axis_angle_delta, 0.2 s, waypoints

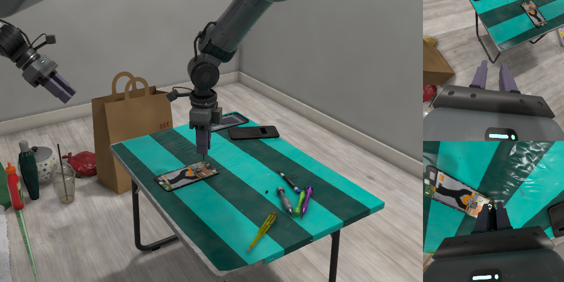R 223 -416 48, 0 0 -100, 99 -14 0, 18. L 319 -20 137, 3 -69 -72, -100 -4 0, 29. Base. Camera -843 -553 637, 88 10 -47, 11 -99 0

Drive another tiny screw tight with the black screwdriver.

right position: -0.2 0.1 -0.5; rotation: -0.04 0.99 0.11 0.2; gripper: 0.1
left position: -0.1 0.1 0.0
base: 0.0 0.0 0.0
